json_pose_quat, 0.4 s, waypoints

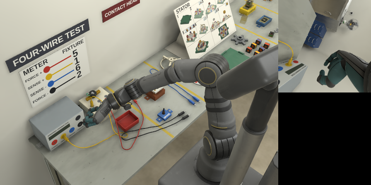R 499 243 193, 79 43 -43, -48 88 0, 8, tips 14 25 90, 15 54 91, 5 37 63. Base. Camera -186 640 1130, 49 -49 -72, -71 -70 -1
{"arm": {"position": [0.499, 0.243, 0.193], "rotation": [0.517, -0.212, 0.819, 0.131], "gripper": 0.008, "thumb": [0.014, 0.025, 0.090], "index": [0.015, 0.054, 0.091], "middle": [0.005, 0.037, 0.063]}, "base": [0.000, 0.000, 0.000]}

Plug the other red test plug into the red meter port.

{"arm": {"position": [0.505, 0.153, 0.151], "rotation": [0.502, -0.478, 0.713, 0.102], "thumb": [0.014, 0.024, 0.091], "index": [0.014, 0.055, 0.091], "middle": [0.005, 0.037, 0.062]}}
